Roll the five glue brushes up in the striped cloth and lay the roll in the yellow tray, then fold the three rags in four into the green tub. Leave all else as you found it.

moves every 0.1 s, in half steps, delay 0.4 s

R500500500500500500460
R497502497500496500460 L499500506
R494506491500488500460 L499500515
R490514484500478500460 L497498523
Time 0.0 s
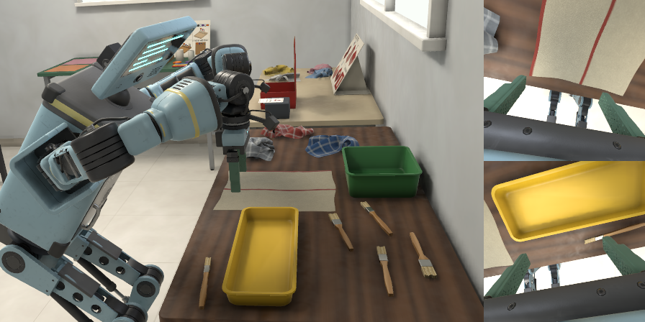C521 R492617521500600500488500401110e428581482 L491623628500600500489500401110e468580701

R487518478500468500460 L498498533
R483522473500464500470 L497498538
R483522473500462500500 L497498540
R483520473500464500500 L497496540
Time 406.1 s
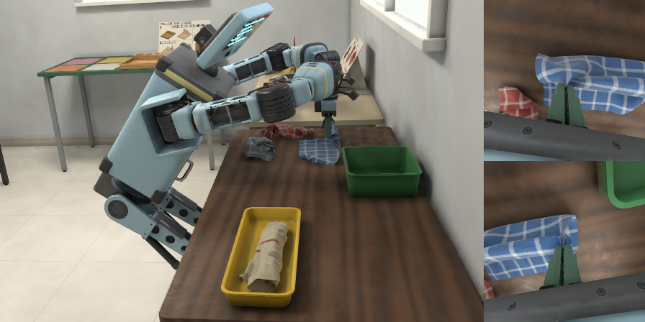C521 R564639661500600501489501401002e519591599 L570639707500600500475500403002e534589775

R464528504 L464530504
R464530504 L464530504
R468532503 L466532506
R470536503 L470534505
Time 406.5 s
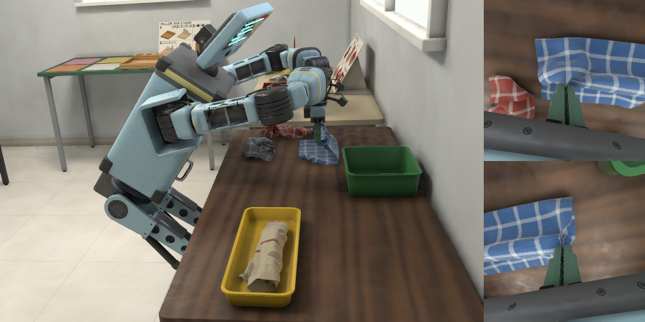C521 R555644661500600501489501401002e517592594 L561644708500600500475500403002e533591780

R472538505 L474538504
R476538504 L478538503
R486532501e499506496 L484534502e503508503
R494524499e500502498 L492526502
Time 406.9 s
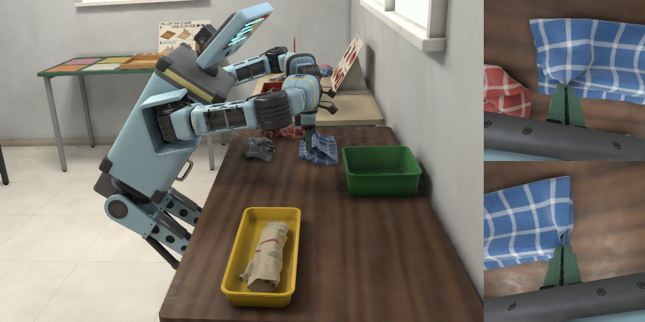C521 R548651662500600501489501401002e516595592 L554651709500600500475500403002e532593783

R498512500e500502498 L498512500
Re500504498
hold
hold
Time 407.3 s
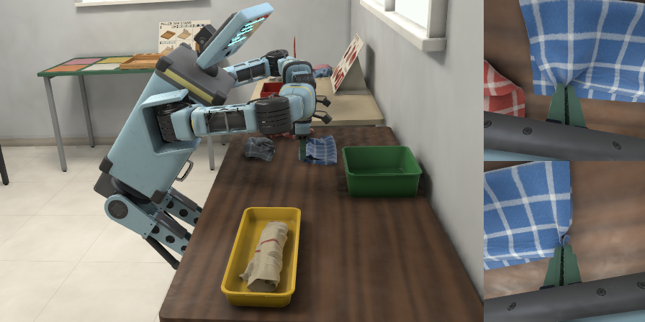C521 R544659663500600501489501401002e516598591 L549658709500600500475500403002e532597785

hold
hold
R498500499 L498500500
R494500499 L494500501
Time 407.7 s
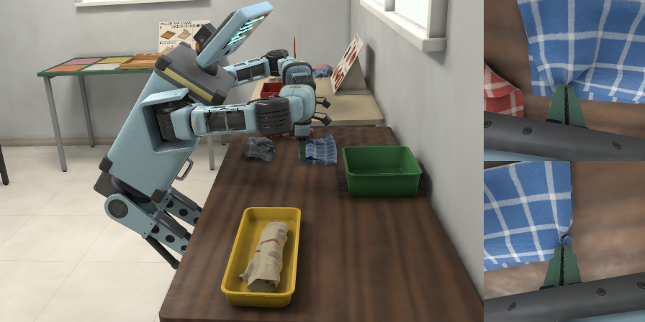C521 R544660663500600501489501401002e516598591 L549659709500600500475500403002e532596785

R492500500 L492500502
R492500500 L492500502
hold
hold
R500500500 L500500500
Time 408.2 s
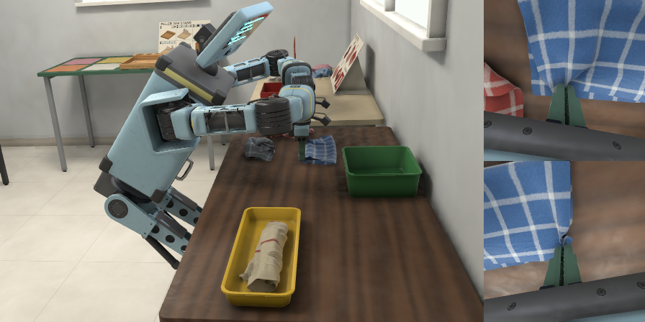C521 R543660663500600501489501401002e516599590 L548659710500600500475500403002e532597785

hold
R500500500500500500532 L500500500500500500532
hold
hold
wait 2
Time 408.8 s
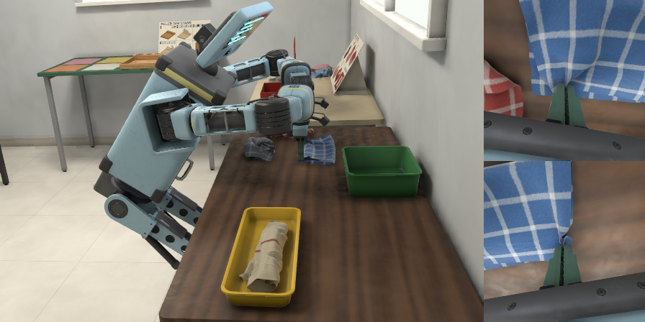C521 R542660663500600501489501401002e516599590 L548659710500600500475500403002e532597785

hold
hold
hold
R500482500500500500536 L500482500500500500536
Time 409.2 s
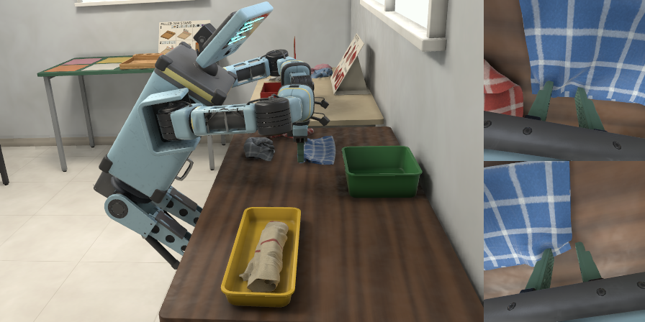C521 R542660663500600501489501401034e516599590 L548659710500600500475500403034e532597785

R500462500498500500500 L500462500
R503442497498498500500 L501444506
R507436496498492500500 L503440512500502500500
R507452496500480500500 L505452511500504500500
R505472497500470500500 L504472507502506500500
R507480494500466500500e496486499 L504480507502508500500
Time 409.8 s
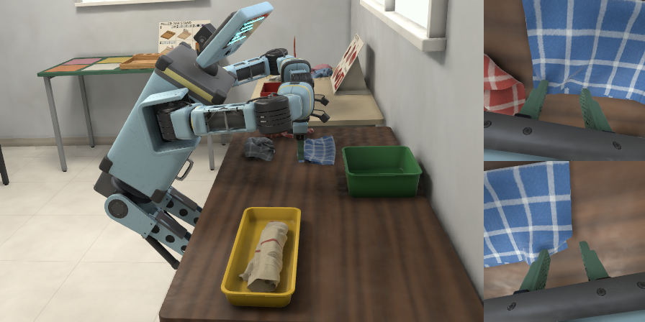C521 R542656663500600500489500401052e516597590 L548655710500600500475500403055e531595786

R507480494500464500500e498488499 L504480507500508500500e493486506
R507480494500464500500 L504480509500508500500
R509478494500464500500 L505478511500506500500
R509480494500464500500 L505480511500506502500
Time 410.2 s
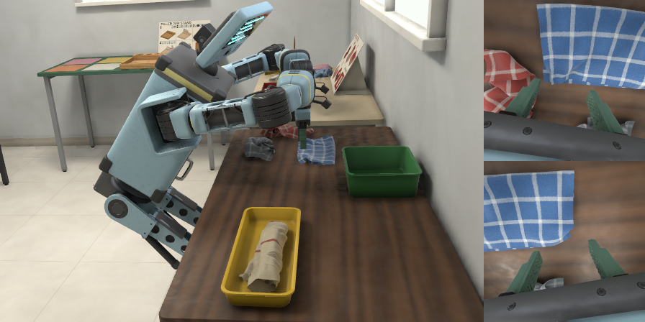C521 R543645662500600500502500400070e515593590 L548645712500600500472500404070e530591787

R509478494500464500500 L505478511500508500500
R509478494500464500500 L505478511500508500500
R509478494500464500500 L505478513500506500500
R509478494500464500500 L507478513500506500500
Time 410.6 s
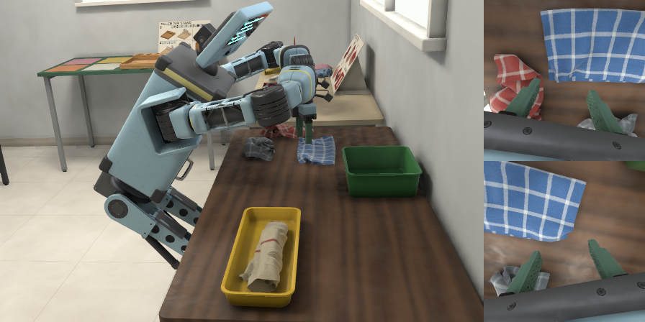C521 R545641661500600500529500404070e515591590 L549641714500600500467500406070e529588789

R509478494500464498500e499490502 L505478513500508500500
R508478492500466498500e496486499 L505478511500508500500
R508478492500466500500 L505478511500506500500
R509482494500472500500 L504482509500506500500
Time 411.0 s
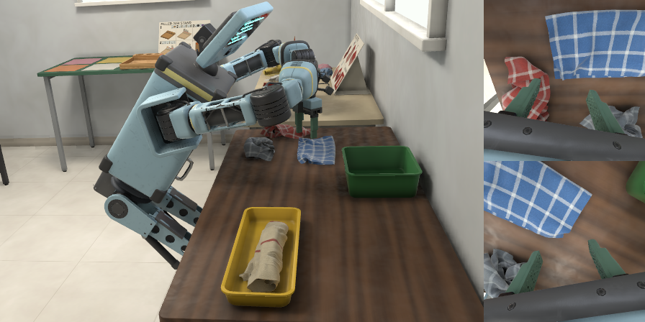C521 R547636659500600500554500416070e515591590 L550636716500600500462500408070e527587790

R505490497500480500500 L504488507
R504494499500490500500
hold
R500500500
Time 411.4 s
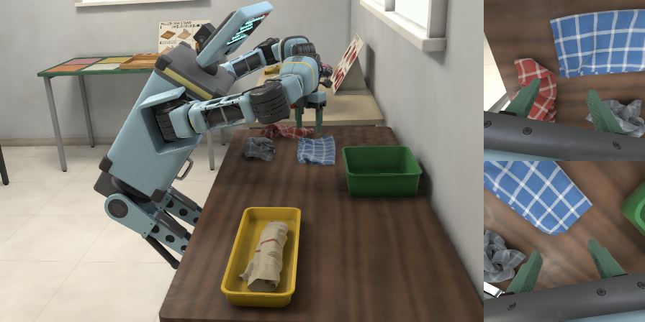C521 R549631658500600500574500433070e514589590 L551631719500600500457500410070e526585792

L500500500
R500500500500500500493
R500502500500504500500 L499498504
R502508501500510500500 L498498509
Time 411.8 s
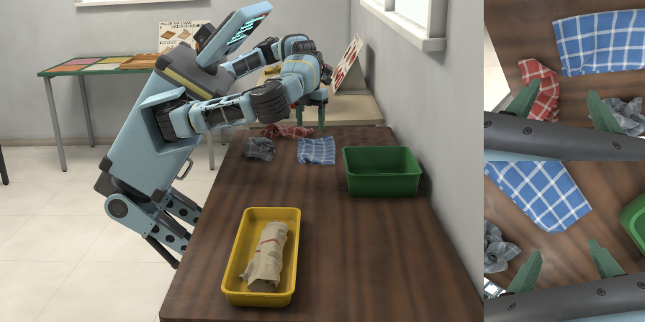C521 R550630658500600500580500440070e514589591 L552630720500600500455500411070e526585792

R502512501500516500493 L495498515500498500500
R503516503500522500500 L494498520500496500500
R503520503500528500493 L494496526500496500500
R505522505500532500500 L491494531500496500500
R507524504500534500493 L491494533500494500500
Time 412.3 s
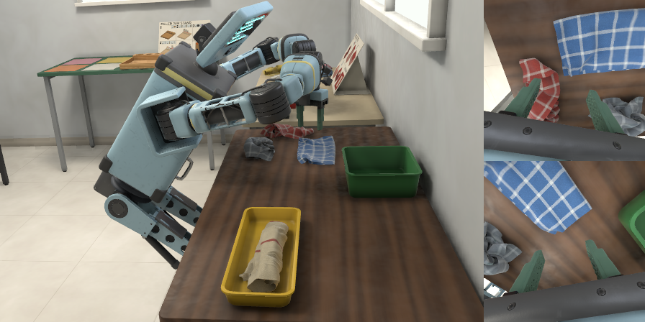C521 R550630658500600500578500437063e514589591 L552629721500600500455500411070e525585793

R507524504500534500500 L491494533500494500500
R505524505500534500493e504500507 L491496531500496500500
R505524505500534500500 L491496531500496500500e479498525
R505522505500534500500 L491496533500494502500
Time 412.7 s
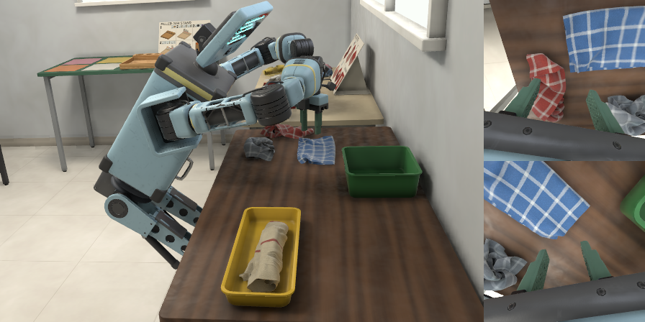C521 R551634658500600500564500423049e515590591 L550629726500600500458500409070e522586798

R505524505500534500500 L491494533
R505524505500534500500 L491494533502496500500
R505524503500534500500 L491494531500494500500
R505524503500534500500 L491496531500494500500
